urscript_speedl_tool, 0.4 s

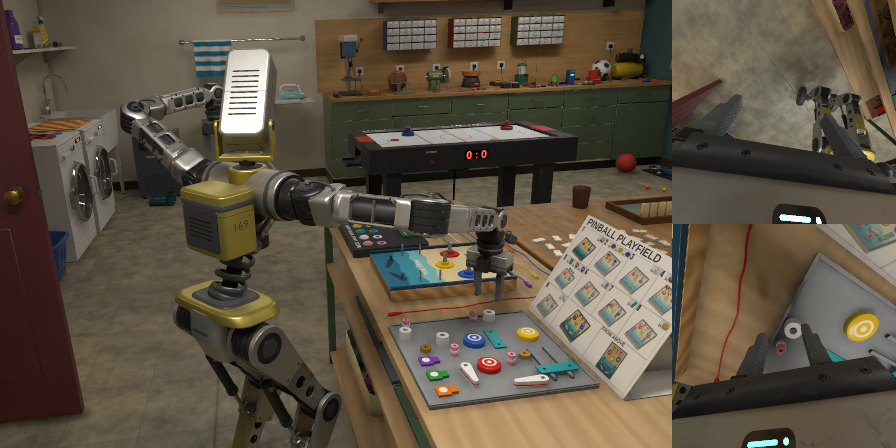R 380 671 1384, 1 100 1, 77 0 -64, 47. L -414 389 1954, 0 100 0, 76 0 -66, 110. Base. Camera 748, -1 32 95, 100 3 0

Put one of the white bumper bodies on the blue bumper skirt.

speedl(in_tool([-0.028, 0.025, 0.031, 0.01, -0.02, 0.04]), a=5) # right
rq_move(147) # right
speedl(in_tool([0.000, 0.000, 0.000, 0.00, 0.00, 0.00]), a=5) # left
rq_move(0) # left
set_base([0.000, 0.000, 0.000])
